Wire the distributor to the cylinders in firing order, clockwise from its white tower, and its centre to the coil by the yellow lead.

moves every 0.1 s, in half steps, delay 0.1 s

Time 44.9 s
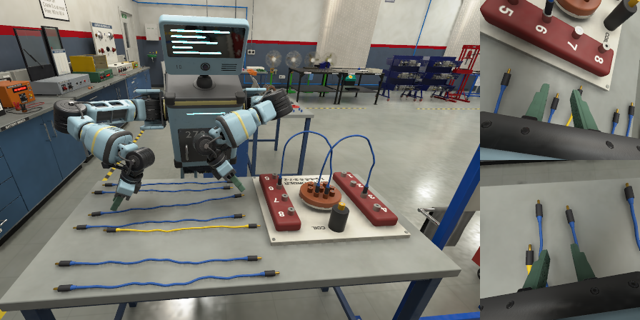C525 R391631430446584496475489596035e352561460 L505619445562578503525484405035e532550477

R407522450477508535500e502518496 L498570481524508479500e431572489
R434514462480508526500e505514496 L498550486518504487500
R465508480487504516500e507508495 L498526495510502494500
L500508500
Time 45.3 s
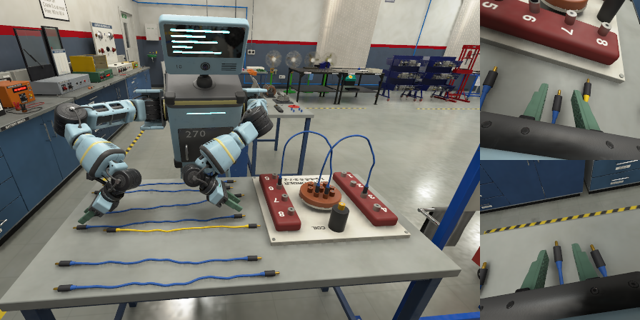C525 R368637418424564489484498599039e352564459 L504636439577562512516499401039e516565473

hold
R500500500
R499504497500500500487 L501504498500500500487
R498518495 L500520496500502500500
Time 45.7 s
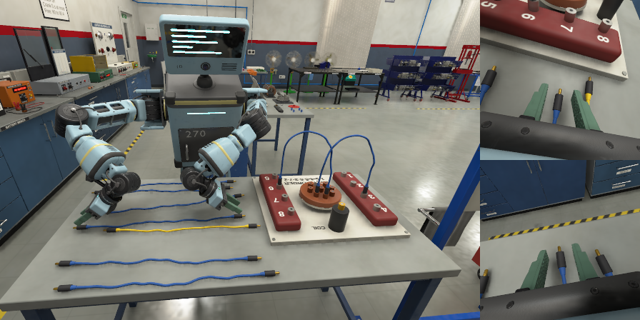C525 R366637417422561488484500599039e352564459 L504637439578561513516500401039e515567473

R497532494 L500538496500504500500
R497536496 L502542496
R498530499 L501532498
R500518500 L500520500
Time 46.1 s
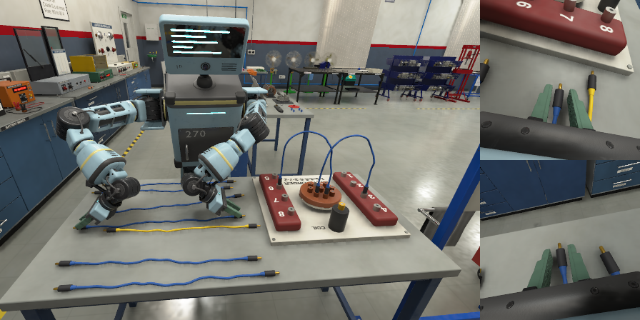C525 R366642416422561488484500599026e354567458 L504643438578561511514500401026e514571473

R500508500 L500510500
hold
hold
R500500500500500500474 L500500500500500500474
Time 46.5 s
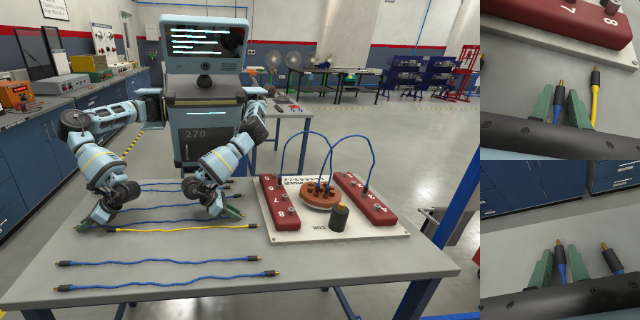C525 R366645416422561488484500599026e354569458 L504646438578561511514500401026e513573474

hold
hold
hold
hold
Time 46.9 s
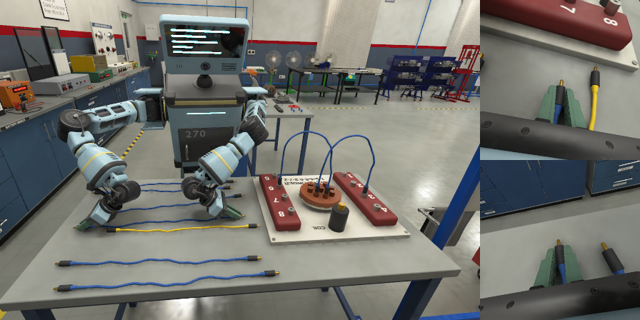C525 R366645416422561488484500599014e354569458 L504646438578561511514500401014e513573474

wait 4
L501500503
hold
hold
hold
R501482498 L500472500
R503458499500500496500 L498440499498500504500
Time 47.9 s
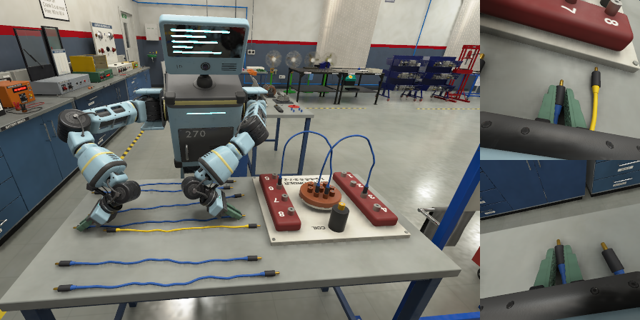C525 R366645416422561488484500599014e354569458 L504646439578561511514500401014e514573474

R504436500501502485500 L499410497491494513500e536424500
R505422503502504474500 L498390499486488522500e554406508
R519412503503504468500 L502374501483486529500e562386519
R537410508503502463500 L508370506481484533500e574382531
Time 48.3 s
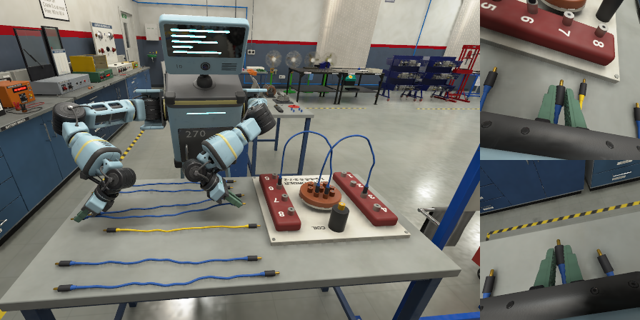C525 R367632416429569489485501599014e348562462 L504628438572569510518496402014e521559474

R562408510502502461500e482478518 L521370511480482535500e588394543
R585412515503504459500e497462510 L533376515480482535500e601418552
R605418518504504462500e518454496 L543384518478484534500e606432561
R620424521503504463500e530460486 L552394522479484532500e602444568
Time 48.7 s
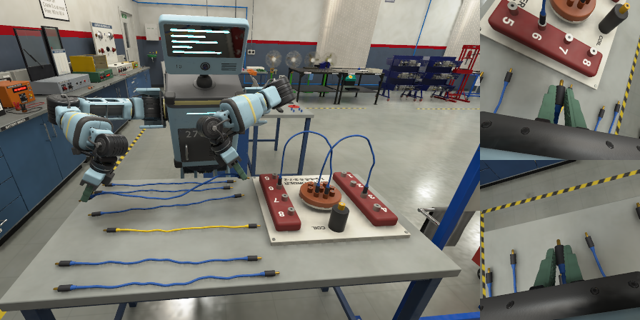C525 R379613418451587492487502599014e343555467 L508601441552586506532487406014e540536483

R626434522504504466500e538470479 L556404522483484529500e597460570
R628438523503502468500e543472477 L558414523484486528500e589474571
R632444523503502468500e550472477 L560420524484488526500e584482573
R634450524502502470500e557478473 L561428525484488526500
